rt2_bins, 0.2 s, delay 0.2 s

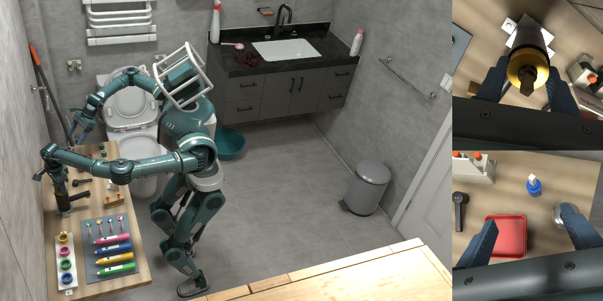R 517 -228 135, 57 26 -78, 43 -90 1, 78. L 602 91 123, -2 2 -100, 39 -92 -2, 46. Base. Camera 467 1479 1492, -30 -70 -65, -94 33 9

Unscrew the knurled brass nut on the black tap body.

0 128 147 139 128 129 129 74 128 128 128 128 128 128 170 128 128 128
